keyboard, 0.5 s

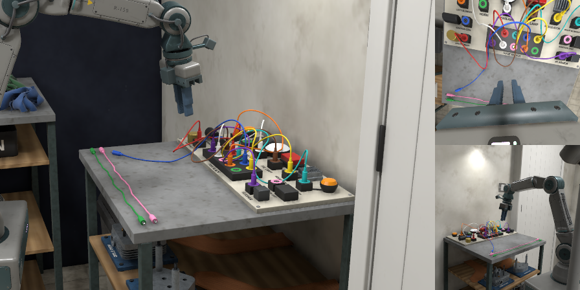R -70 435 1696, 12 99 11, 59 1 -81, 18. Base. Camera 606, 1 29 96, 100 -2 0

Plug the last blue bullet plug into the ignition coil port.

> a83 f32 w71 k9 e34 j31 x1
